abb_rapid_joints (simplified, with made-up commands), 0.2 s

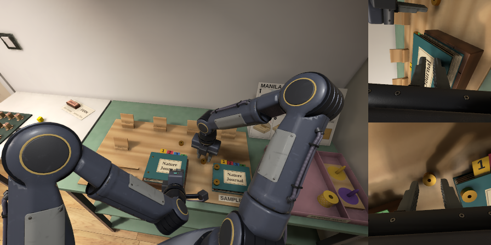R joints 34 31 27 113 -49 47 -105, 409 -295 50, 0 0 -100, -75 -66 0, 37. L joints -36 58 29 126 51 -66 47, 352 -147 105, 73 -38 -57, -51 26 -82, 12. Torso joints 497. Base. Camera 46 -34 713, 64 -29 -71, -41 -91 0
T_ROB_R: MoveAbsJ [34.3,30.9,27.2,112.7,-49.2,47.0,-105.0], v10, fine, tool0;
T_ROB_R: g_MoveTo 36.9;
T_ROB_L: MoveAbsJ [-36.0,57.6,28.7,126.4,51.1,-65.8,46.6], v10, fine, tool0;
T_ROB_L: g_MoveTo 11.9;
Set_torso [497.1];
Set_base [0.0,0.0,0.0];

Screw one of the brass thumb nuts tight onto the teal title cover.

T_ROB_R: MoveAbsJ [34.3,31.0,27.3,112.5,-49.1,47.1,-105.5], v10, fine, tool0;
T_ROB_L: MoveAbsJ [-35.8,57.9,28.5,126.2,51.1,-65.3,46.5], v20, fine, tool0;
T_ROB_L: g_MoveTo 12.6;
Set_base [0.1,-0.1,0.0];
